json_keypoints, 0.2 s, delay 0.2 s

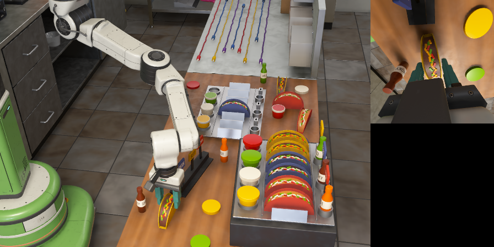R 650 -537 877, 0 0 -100, 94 -35 0, 45. Base. Camera 725 -1620 1917, -1 82 -57, 100 -2 -4
{"arm": {"points": [650.1, -537.8, 997.2, 619.6, -526.0, 877.3, 680.3, -548.7, 877.1]}, "base": [0.0, 0.0, 0.000]}

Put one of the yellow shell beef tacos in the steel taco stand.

{"arm": {"points": [650.2, -537.5, 997.5, 622.0, -526.6, 877.6, 678.0, -547.5, 877.4]}}
